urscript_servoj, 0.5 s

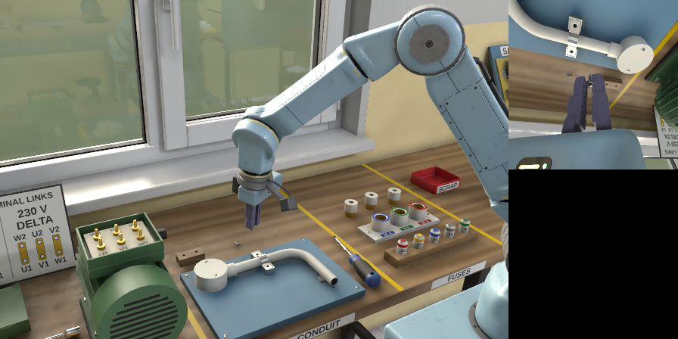R joints -41 30 4 102 -18 52 6, 430 361 143, 6 4 -100, -47 88 1, 8. Torso joints 455. Base. Camera -311 760 651, 80 -43 -42, -47 -88 1
servoj([-0.7215, 0.5213, 0.0768, 1.7719, -0.3120, 0.9113, 0.1103])
rq_move(228)
set_torso([0.455])
set_base([0.000, 0.000, 0.0000])

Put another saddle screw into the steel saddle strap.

servoj([-0.7439, 0.4281, 0.0192, 2.2075, -0.2662, 0.0595, 0.2697])
rq_move(236)
